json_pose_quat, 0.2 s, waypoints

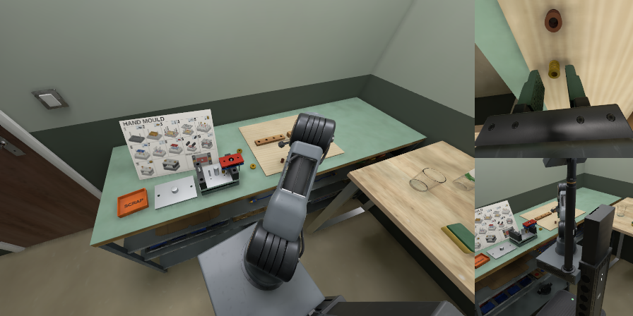R 389 -431 55, 0 1 -100, 99 -16 0, 34. Base. Head -28 48. Camera 10 129 696, 59 -31 -74, -47 -88 0
{"arm": {"position": [0.389, -0.431, 0.055], "rotation": [0.003, -0.761, -0.649, -0.002], "gripper": 0.034}, "base": [0.000, 0.000, 0.000], "head": [-0.489, 0.836]}

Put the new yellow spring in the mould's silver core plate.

{"arm": {"position": [0.388, -0.432, 0.039]}}
